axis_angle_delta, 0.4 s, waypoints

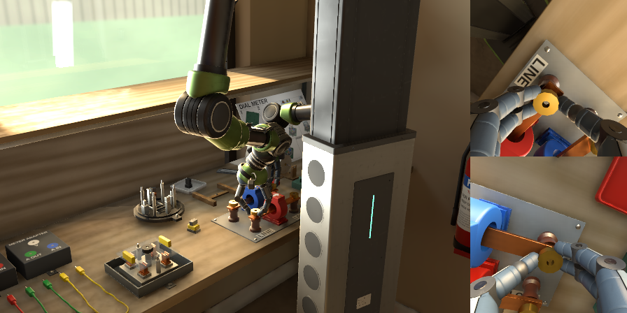R 340 -54 72, 4 -6 -100, 64 -76 7, 18, tips 0 -18 144, 12 15 146, -12 18 146. L 199 97 71, -4 -4 -100, 62 78 -6, 18, tips 0 17 144, 12 -17 146, -12 -19 146. Base. Camera -910 766 702, 83 -45 -33, -48 -88 -1

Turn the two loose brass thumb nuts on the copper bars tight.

right position: 0.0 -0.2 0.0; rotation: 0.01 -0.01 -1.00 61.7; gripper: 0.3; thumb: 0.0 2.5 -1.3; index: 0.0 -2.0 -0.9; middle: 0.0 -2.5 -1.1
left position: 0.2 -0.3 0.0; rotation: -0.01 0.00 -1.00 60.7; gripper: 0.3; thumb: 0.0 -2.7 -1.4; index: 0.0 1.9 -0.9; middle: 0.0 2.3 -0.9
base: 0.0 0.0 0.0
